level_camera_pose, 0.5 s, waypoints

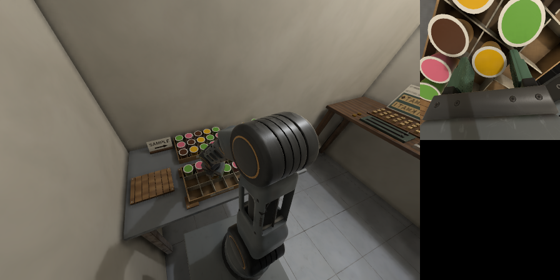R 23 601 393, 11 97 24, 91 0 -42, 60. Camera 662, 0 70 72, 100 0 0
R506650348511597524591500458060

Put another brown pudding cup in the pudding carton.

R512641352509597521592500461064
